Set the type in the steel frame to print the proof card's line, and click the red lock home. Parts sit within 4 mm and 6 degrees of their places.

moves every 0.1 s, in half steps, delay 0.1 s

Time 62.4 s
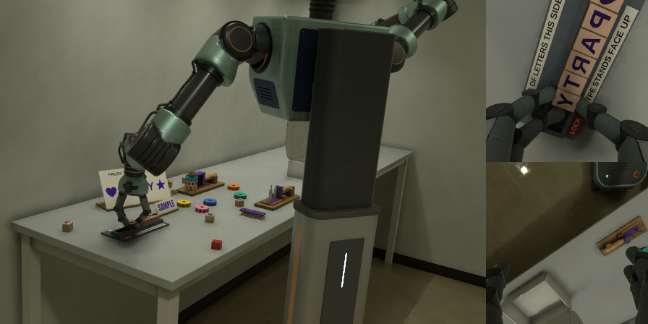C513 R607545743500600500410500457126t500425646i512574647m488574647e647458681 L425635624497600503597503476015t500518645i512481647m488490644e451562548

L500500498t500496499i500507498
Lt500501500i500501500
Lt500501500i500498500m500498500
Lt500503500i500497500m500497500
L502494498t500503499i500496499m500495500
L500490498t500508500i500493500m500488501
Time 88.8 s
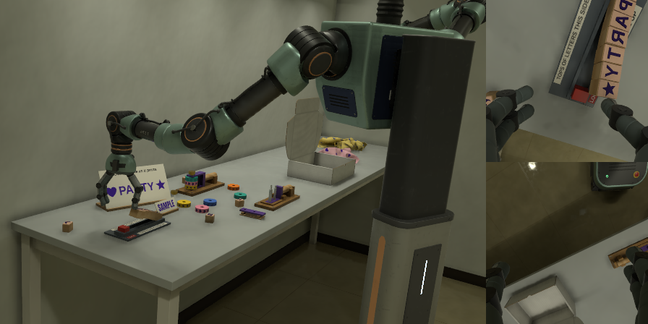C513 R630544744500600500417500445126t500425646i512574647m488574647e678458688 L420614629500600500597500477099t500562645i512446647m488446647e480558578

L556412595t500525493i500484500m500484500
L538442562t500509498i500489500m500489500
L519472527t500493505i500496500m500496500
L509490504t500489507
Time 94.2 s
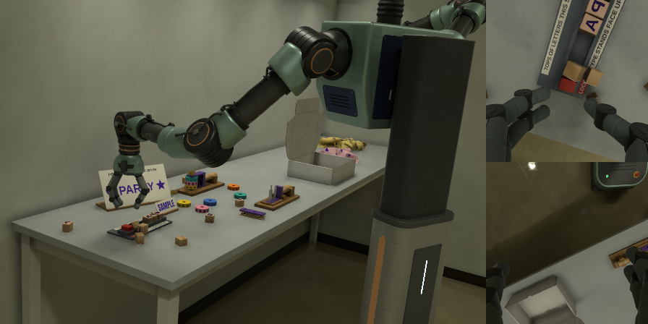C513 R630545745500600500417500445126t500425646i512574647m488574647e679458688 L422620620500600500598500479038t500528645i512473646m488473646e481560566

L501514494
L502510498
L500506500
L502504498
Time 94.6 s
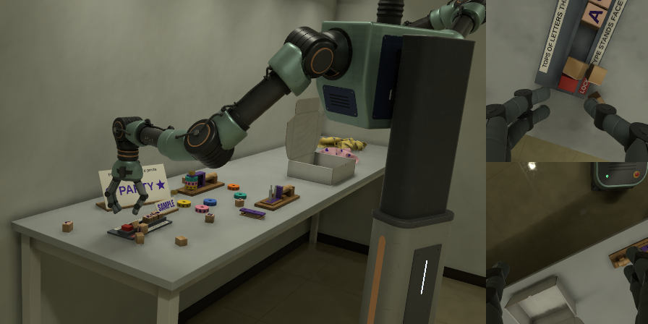C513 R630545745500600500417500445126t500425646i512574647m488574647e679458688 L422623619500600500598500479038t500528645i512473646m488473646e482560566

hold
hold
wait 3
L500500500
L502506500500498500500
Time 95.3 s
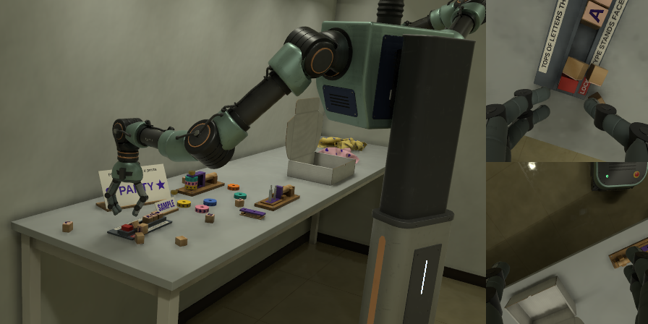C513 R630545745500600500417500445126t500425646i512574647m488574647e679458688 L422624619500600500598500479038t500528645i512473646m488473646e482560566

L502514500
L502524500500496500500
L502530500
L502534500500498502500
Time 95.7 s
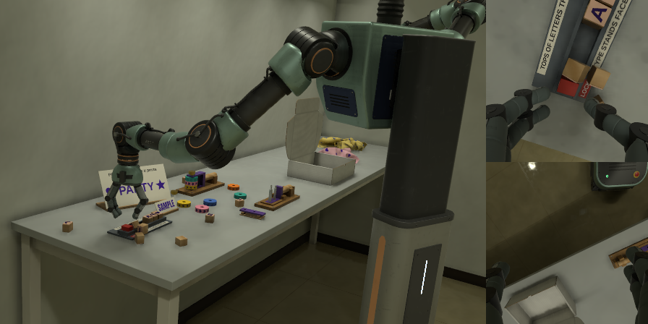C513 R630545745500600500417500445126t500425646i512574647m488574647e679458688 L422628619500600500598500482038t500528645i512473646m488473646e483561568

L500530500
L502526498t500497500i500504500m500504500
L500516498t500489500i500512500m500512500
L502508498t500489500
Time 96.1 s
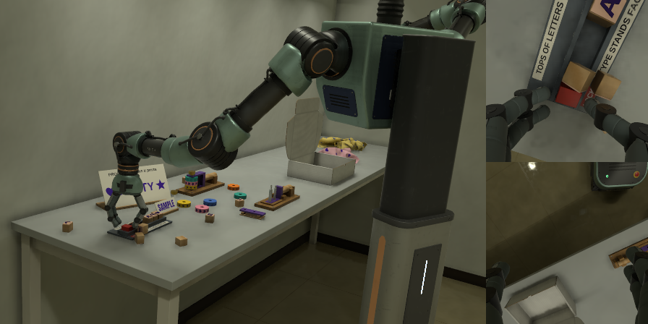C513 R630545745500600500417500445126t500425646i512574647m488574647e679458688 L422634619500600500598500482035t500526645i512475647m488475646e484562570

L500502500t500499500i500501500m500501500
L500502498t500494497i500504498m500503498
Lt500486494i500510495m500508496
Lt500483493i500512495m500512495
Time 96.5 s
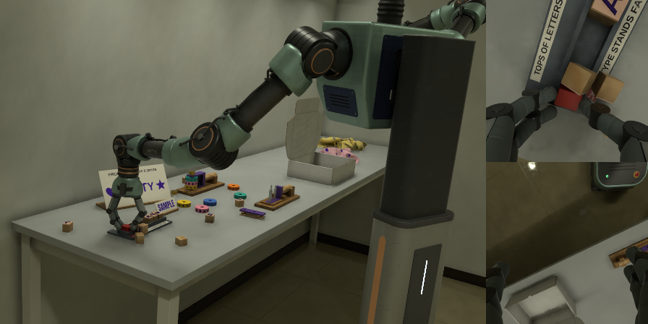C513 R630545745500600500417500445126t500425646i512574647m488574647e679458688 L422635619500600500598500482022t500521645i512481646m488482646e484562571

Lt500483493i500513495m500510496
Lt500483493i500514495m500506498
Lt500482493i500516495m500505499
L498496500
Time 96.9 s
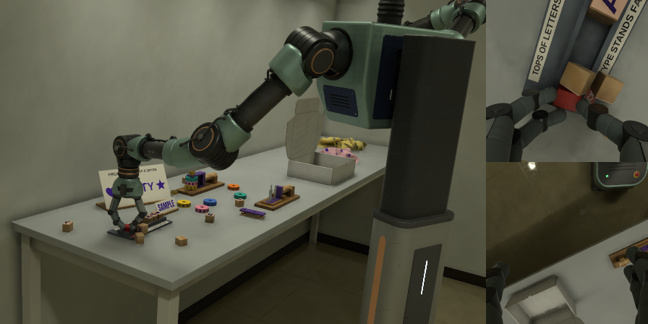C513 R630545745500600500417500445126t500425646i512574647m488574647e679458688 L423636619500600500598500482014t500518644i512482646m488493641e484562571

Li500517494
L498494500
L496492501i500518494
L496490499
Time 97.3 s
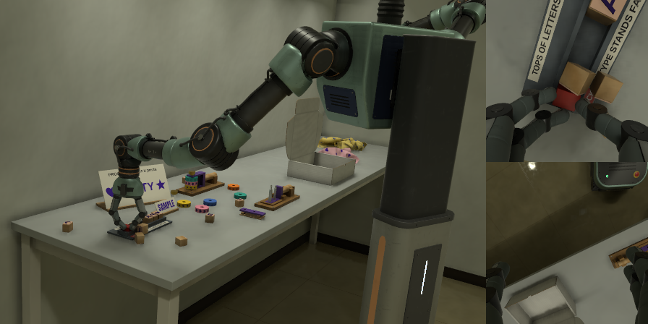C513 R630545745500600500417500445126t500425646i512574647m488574647e678458688 L423635619500600500598500482012t500517644i512481646m488496641e484562570

Lt500482493i500520493m500502500
hold
hold
Lt500482492i500523492m500503499
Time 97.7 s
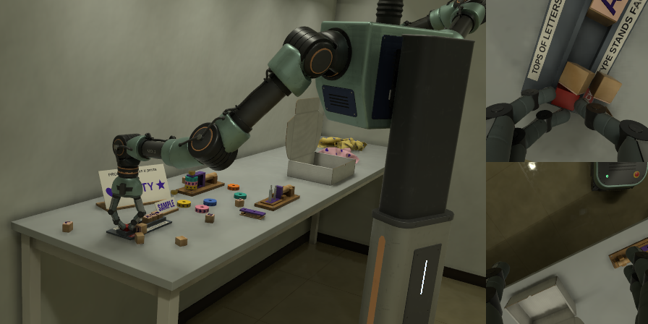C513 R630545745500600500417500445126t500425646i512574647m488574647e679458688 L422635619499600500598500482011t500516645i512480647m488497642e484562570

L502492500
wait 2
L502496498t500482493i500520493m500500501
L502498498t500488495i500515495m500499500
L502500498t500496499i500505499
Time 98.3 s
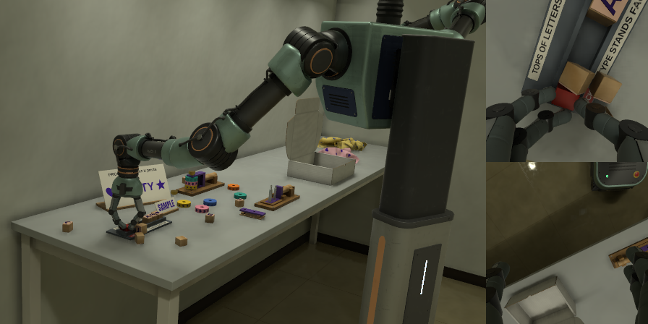C513 R630545745500600500417500445126t500425646i512574647m488574647e679458688 L422635619499600500598501482010t500516645i512480647m488498641e484562570

L502502500t500501500i500499500
Lt500502500i500498500m500498501
Lt500503500i500497500m500496501
Lt500504500i500496500m500495501
L502500498t500510500i500491499m500479504
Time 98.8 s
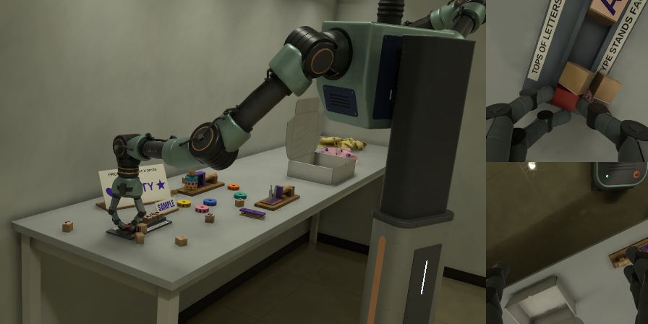C513 R630545745500600500417500445126t500425646i512574647m488574647e679458688 L422635619499600500598501482016t500520645i512477647m488497641e484562571

Lt500507500i500491499m500473505
Lt500505500i500495499m500475504
L500496498i500501500m500490502
L502494498i500503500m500499501
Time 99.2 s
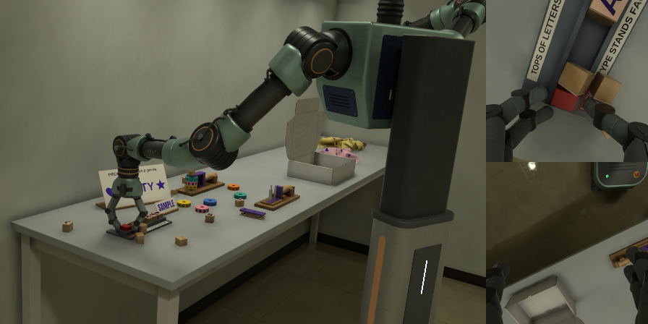C513 R630545745500600500417500445126t500425646i512574647m488574647e679458688 L422635619499600500598500482040t500527645i512470646m488471646e484562571

L502488498
L502482498m500502500
L500472498504500497500
L500464498507500497500
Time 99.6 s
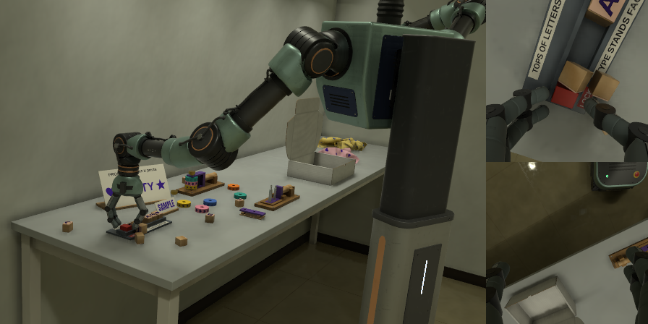C513 R630545745500600500417500445126t500425646i512574647m488574647e679458688 L422633619500600500598500482038t500528646i512472647m488472647e483562569

L499462496511500494500
L501464496515500491500
L499472496513500492500
L499482496511500494500
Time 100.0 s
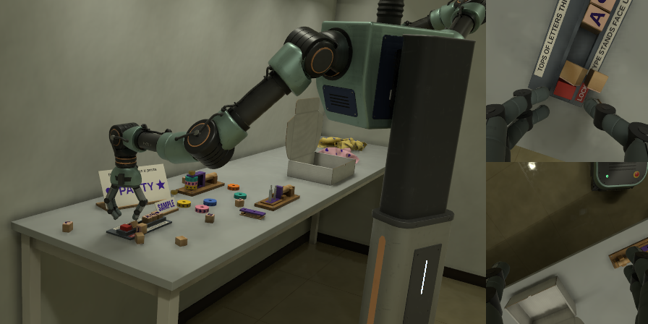C513 R630545745500600500417500445126t500425646i512574647m488574647e679458688 L422625619504600508598497482038t500528646i512472647m488473646e481559563

L502490498
hold
L502498500
hold
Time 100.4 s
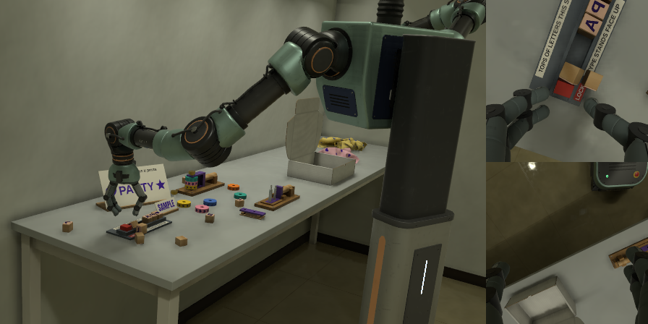C513 R630545745500600500417500445126t500425646i512574647m488574647e679458688 L422624619506599512598496482038t500528646i512472647m488473646e480558562

hold
R502502498
R502508498e496508501 Le498508498
R502516498e496516501 Le495514495
R502522498e496524501 L502496498e495518493
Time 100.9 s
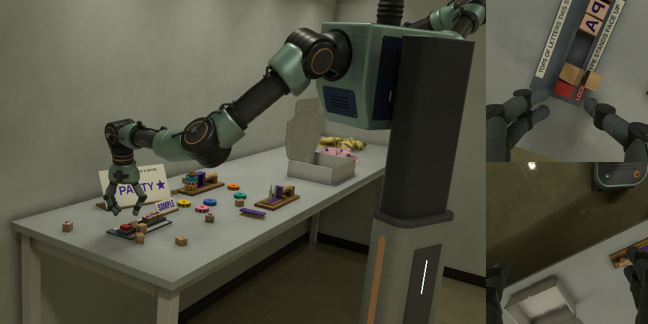C513 R630547745500600500417500445126t500425646i512574647m488574647e678460688 L422624619506599512598496482038t500528646i512472647m488473646e480560561

R502526498e496526501 Le492520491
R502532498e496532501 Le490524492
R502536498e496536501 Le490526492
R502538498e496538501 Le490528492
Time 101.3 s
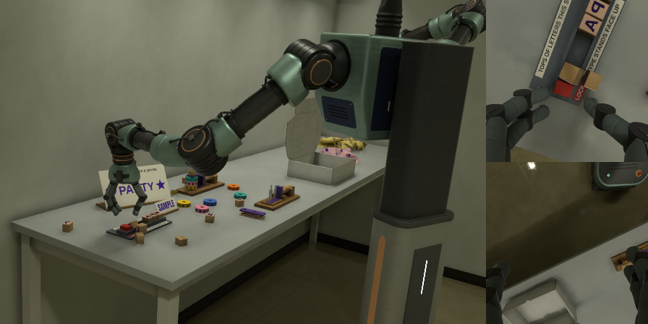C513 R630554745500600500417500445126t500425646i512574647m488574647e678467688 L422624619506599512598496482038t500528646i512472647m488473646e478564559

R502538498e498540500 Le488528492
R502538498e498540500 Le489528494
R502536498e498538500 Le489526494
R502536498e496536501 Le491526496
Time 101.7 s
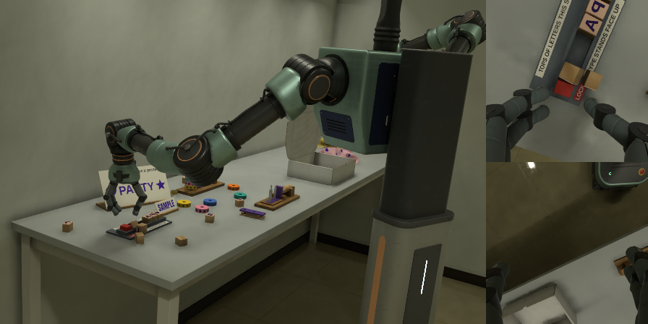C513 R630563745500600500417500445126t500425646i512574647m488574647e679476688 L422624619506599512598496482038t500528646i512472647m488473646e476570557

R502530498e496532501 Le491522498
R502526498e496526501 L500500498e494518499
R502520498e496520503 Le496514501
R502514498e496514503 L502500498
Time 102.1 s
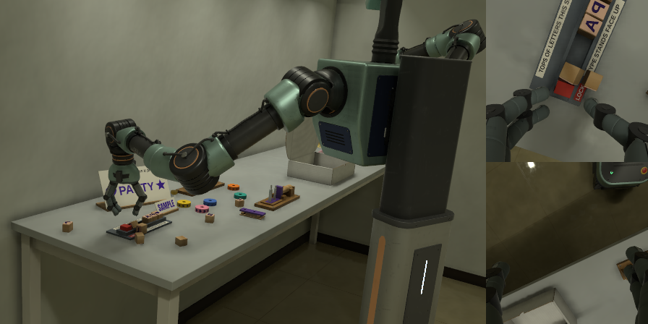C513 R630569745500600500417500445126t500425646i512574647m488574647e678482688 L422624619506599512598496482038t500528646i512472647m488473646e474574556

R502506498
hold
hold
hold
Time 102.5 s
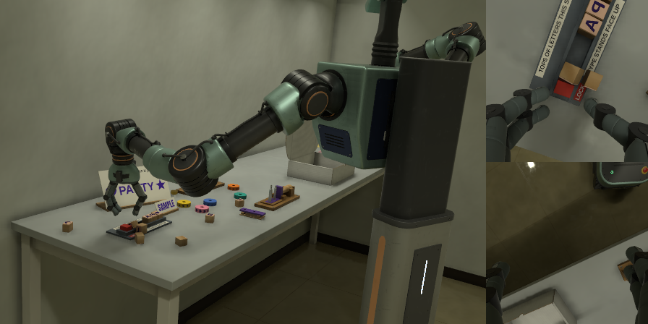C513 R630570745500600500417500445126t500425646i512574647m488574647e678483688 L422624619506599512598496482038t500528646i512472647m488473646e474575555

L502500500
L502498502 B500500501
L503498506 B500500502
L504498509500502500500 B500501504
L506500511 B501501506
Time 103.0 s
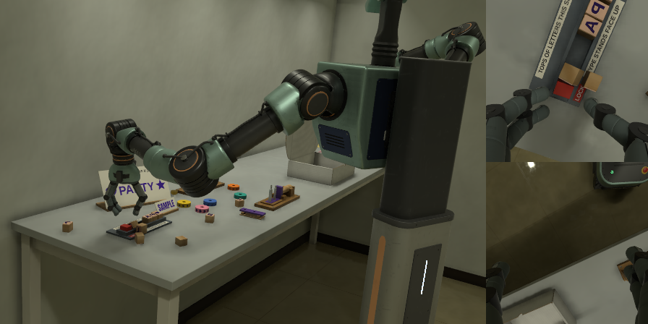C513 R629570745500600500417500444126t500425646i512574647m488574647e678483688 L422624619506599512598496482038t500528646i512472647m488473646e474576556

L507500515500502500500 B501501507
L508500519500504500500 B501501508
L508498523500504500500 B501502509
L511496526502504500500 B501502512
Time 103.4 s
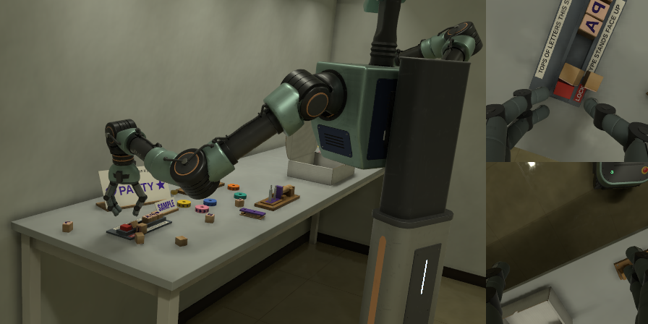C513 R624570746500600500418500442126t500425646i512574647m488574647e675483690 L422624620507599512598496482038t500528646i512472647m488473646e475578558

L511498528500506500500 B501502513
L512500532500506500500 B501502514
L513498534500506502500 B501502514
L513498536500506500500 B501502516
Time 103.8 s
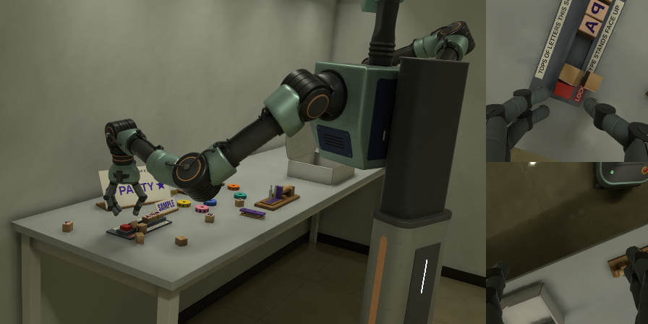C513 R617570747500600500421500439126t500425646i512574647m488574647e669483693 L422624619506599512598496482038t500528646i512472647m488473646e477580559

L516498540500506500500 B502502517
L516498544500508500500 B502503518
L517500546500508500500 B502503519
L517500548500508500500 B501503520
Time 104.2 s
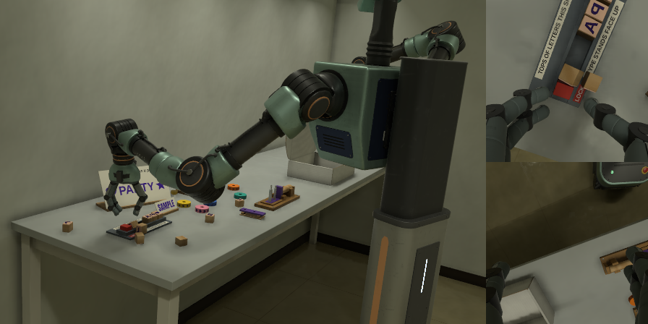C513 R607570748500600500424500435126t500425646i512574647m488574647e662483697 L422624620507599512598496481038t500528646i512472647m488473646e478582563

L519498549500508500500 B502503522
L520496551500508500500 B502504522
L520498553500510500500 B502504523
L519500558502510502500 B502504523
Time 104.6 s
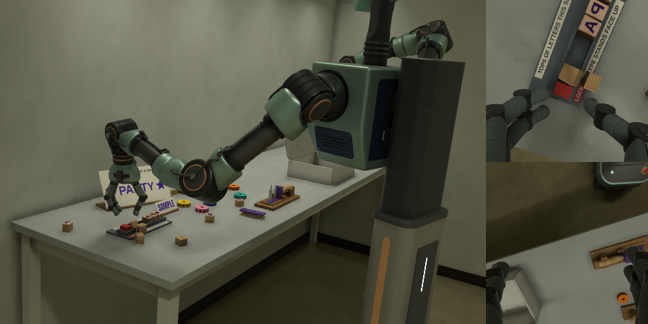C513 R595570748500600500429500430126t500425646i512574647m488574647e653483701 L422624620507599512598495482038t500528646i512472647m488473646e480584566

L521500555502510500500 B502503524
L521498555500510500500 B502503524
L523496557500510500500 B502504525
L523498559500510500500 B502504524
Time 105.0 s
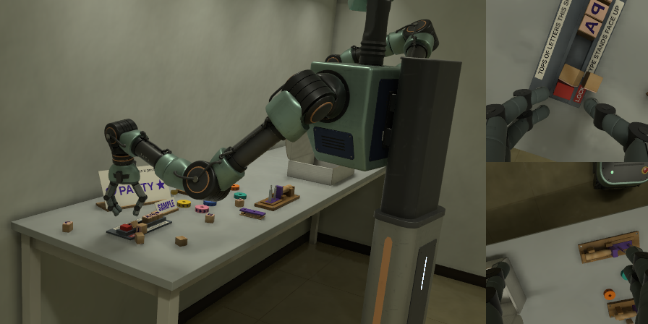C513 R582570747500600500434500425126t500425646i512574647m488574647e644483705 L422624620507599512598496481038t500528646i512472647m488473646e482584568

L521498559500510500500 B502504525
L521498557500510500500 B502503525
L524498561500510502500 B503504526
L521500559500510502500 B503504525
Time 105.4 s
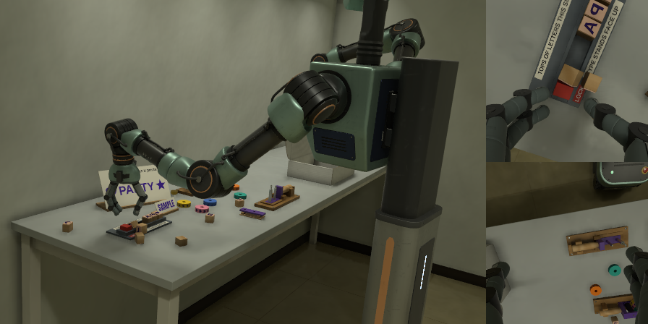C513 R568570746500600500439500420126t500425646i512574647m488574647e633483708 L422624620507599512598496481038t500528646i512472647m488473646e484583571

L521498559500510500500 B502504526
L521498557500510500500 B502504525
L523498557502510500500 B502504524
L521496557502508500500 B502504524
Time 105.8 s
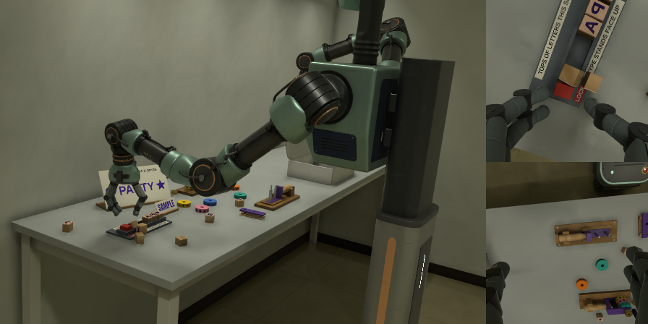C513 R555570743500600500446500416126t500425646i512574647m488574647e622483710 L422624620507599512598496481038t500528646i512472647m488473646e486580572

L521498555500508500500 B502503524
L520498553500510500500 B502503523
L520498551500510500500 B502503522
L519498549500508502500 B502503521
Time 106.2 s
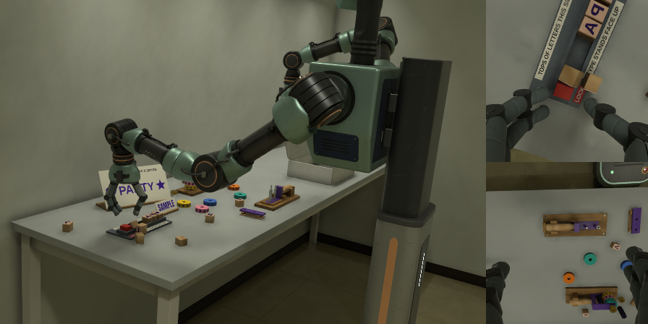C513 R542570740500600500451500413126t500425646i512574647m488574647e612483712 L422624620507599512598495481038t500528646i512472647m488473646e487577573

L519498545500508502500 B502503521
L516498544500508500500 B502503520
L516498544502508500500 B502503519
L516498542502506500500 B501503518
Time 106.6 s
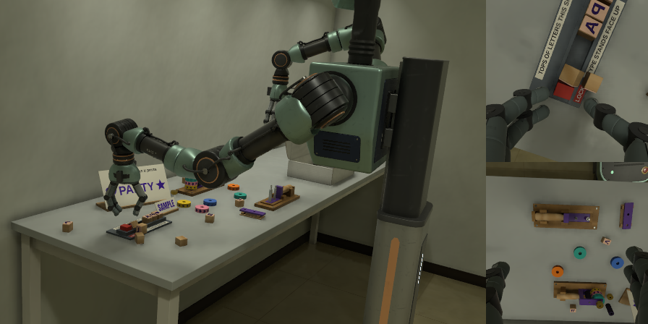C513 R532570736500600500457500410126t500425646i512574647m488574647e603483712 L422624620506599512598496481038t500528646i512472647m488473646e487574573

L515498538500506500500 B501503516
L514496534500506500500 B501502516
L514498532500506500500 B502502514
L512500530500506500500 B501502513
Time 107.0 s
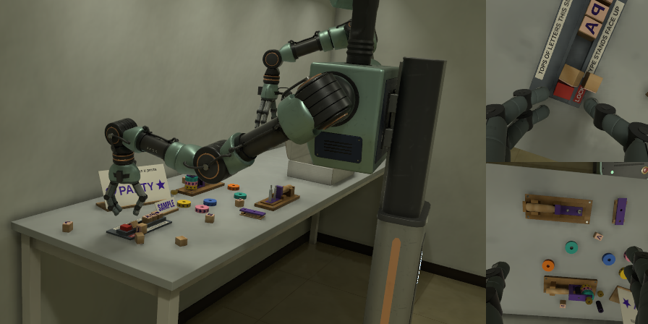C513 R524570733500600500461500408126t500425646i512574647m488574647e596483712 L422624620507599512598496482038t500528646i512472647m488473646e488571573

L509498527 B501502512
L510498521500504500500 B501501511
L509496517 B501501509
L509496515502504500500 B501501507
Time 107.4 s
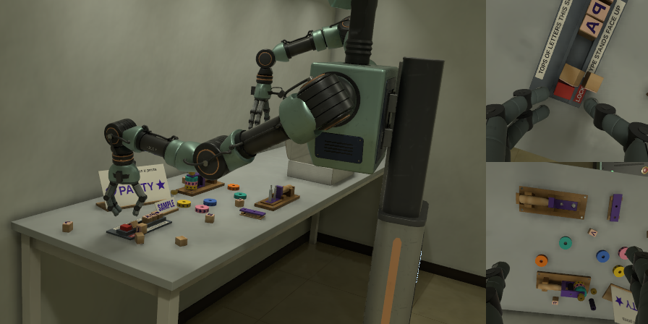C513 R518570731500600500464500407126t500425646i512574647m488574647e591483712 L422624620507599512598495482038t500528646i512472647m488473646e487569573

L506498511 B500501506
L506498509500502502500 B500501505
L505498505
L504498501 B501500501
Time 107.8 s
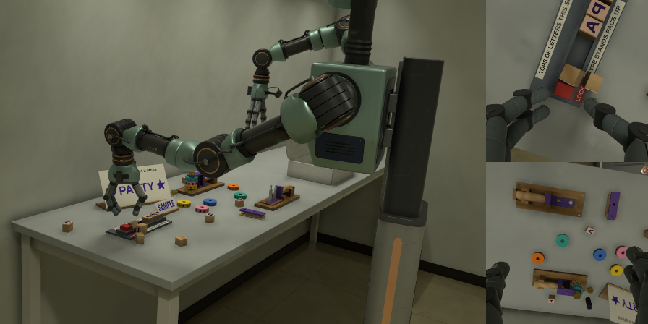C513 R516570730500600500465500406126t500425646i512574647m488574647e589483712 L422624620506599512598496482038t500528646i512472647m488473646e488568572

hold
hold
hold
hold
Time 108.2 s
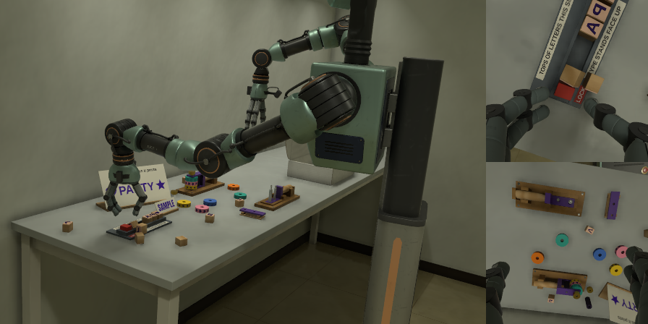C513 R516570730500600500465500406126t500425646i512574647m488574647e589483712 L422624620506599512598496482038t500528646i512472647m488473646e488568572

hold
hold
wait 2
R502498498502500500500
R500500502504498501500
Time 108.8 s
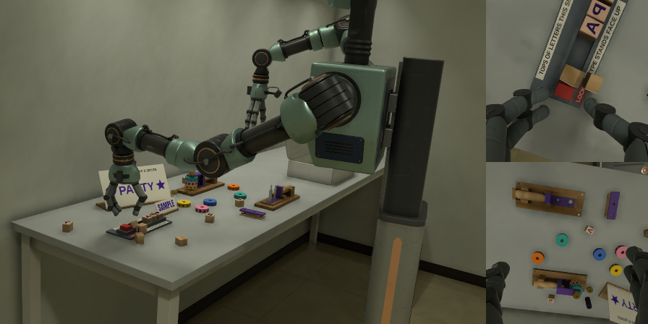C513 R516570730500600500465500406126t500425646i512574647m488574647e589483712 L422624620506599512598496482038t500528646i512472647m488473646e488568572

R499504506508498500500
R498506509513498502500
R496508513517494503500
R493508516519492505500
